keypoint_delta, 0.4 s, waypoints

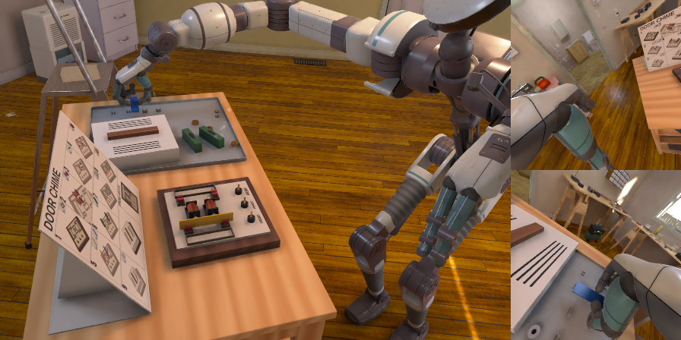R -390 682 1347, 0 100 0, -96 0 -28, 9, tips 24 36 134, 26 76 136, 9 55 80. L 325 437 494, 0 100 0, 72 0 70, 119, tips 22 14 152, 30 -130 154, 6 -130 154. Base. Camera 732, 3 57 82, 100 -5 0

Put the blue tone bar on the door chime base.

R500480500491500497509500503t501511495i502490496m500501498 L500500500 B500500500
